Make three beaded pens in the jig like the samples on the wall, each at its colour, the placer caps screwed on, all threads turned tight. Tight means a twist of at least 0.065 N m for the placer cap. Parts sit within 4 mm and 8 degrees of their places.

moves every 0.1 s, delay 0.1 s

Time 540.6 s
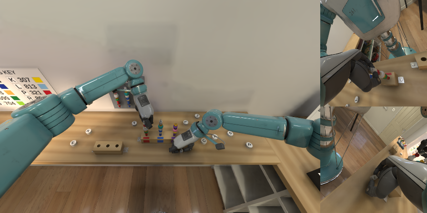C545 R528637315500600500402500482012t517528606i518566608m506543574e608565288 L489606331500600499445501584002t519466606i518443607m506455563e432560302 E500545

R500501500 Lt500501500i500499500
Ri501495500 L500499500
Ri501495500 L500491500501499500500t500502501i500498500e496493502
R500499500t501501500i501495500 L499482500501497500500t500503501i500498500
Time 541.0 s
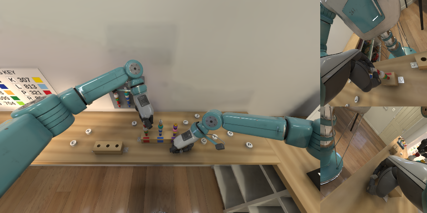C545 R528637315500600500402500482004t517532606i518561608m506543574e608565288 L489606331500600499445501584004t519467606i518441608m506455563e431559302 E500545

R500492500t501500500i499500500 L498480500500491500500t500504500i499496500
R500483500500499500500t501500499i500499499 L496483499499485500500t499507500i499493500m500501505
R499473501500497500500t500503498i500497498m500500497 L491488498500482500500t499504500m500501506
R499463502500496500500t500504497i501495497 L486492498500481500500m500500506
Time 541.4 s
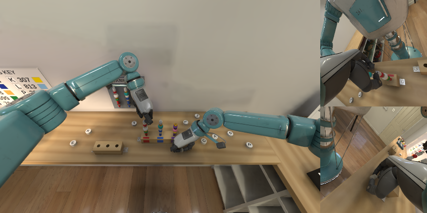C545 R528632315500600500402500481004t518532606i518559608m506543574e609562288 L488598330500600500433500574013t518474607i517435608m506456566e424557301 E500545

R498456503500495500500t500504498m500500497e502478506 L484496498500482499500m500500506
R497453506499494500500t500505499i501494498m500500497e498476509 L484499498500482499500i500499500m500500505
R494455512499494500500t500504499m500500497 L484501498500481500500
R492461517500495500500m500500497 L483501498499481500500m500500502e472500486
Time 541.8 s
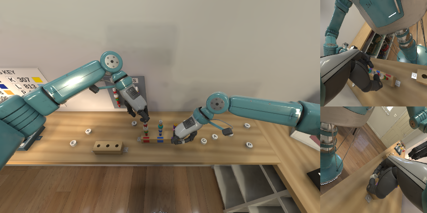C545 R526611318500600500404500472002t518534606i518558608m507543569e608553292 L480596329500600500413500549015t518474607i517433608m506456573e411559295 E500545

R489470522500495500500t500505498m500500497 L483501498499482500500t499500500e473498485
R487478527500496500500 L483501498500482500500
R488486525500497500500m500500497 L483501498500482500500
R492494519500498500500 L483501498500482500500
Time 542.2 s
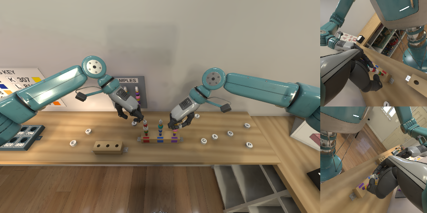C545 R522601327500600500406500467002t518534606i518558608m507543566e600549298 L474597328500600500404500527015t517474607i517432608m506456574e400558288 E500545

R496498510 L484501498500481500500
Rm500501498 L484501497500481500500
R500500500 L484501497500482500500
L483501498500482500500
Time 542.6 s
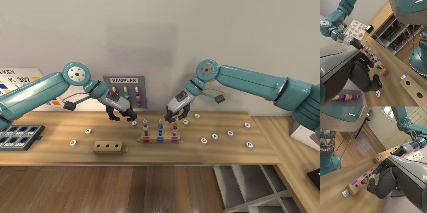C545 R520600331500600500406500466002t518534606i518558608m507544563e597549299 L466597327500600500400500496015t517474607i517432608m506456574e391558280 E500545

L483501498500482500500
L484501498500482500500
L484501498500481500500
L483501498500481500500
